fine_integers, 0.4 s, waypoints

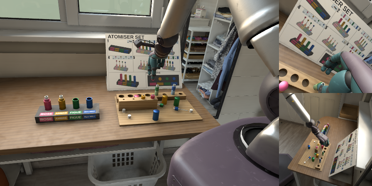R 643 -125 142, 5 -2 -100, 92 -39 6, 30, tips 15 24 124, 24 70 126, 6 69 125, -10 40 66, -21 39 60. Camera -31 339 479, 76 -45 -47, -48 -87 7
64251,-12496,14170,25826,17064,517,3043,1466,2409,12450,2354,6955,12557,641,6949,12543,-972,4012,6562,-2149,3912,5972

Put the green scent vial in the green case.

63873,-16084,11725,26073,16559,408,3025,1470,2420,12451,2355,6949,12559,641,6980,12560,-975,4002,6559,-2112,3925,5908
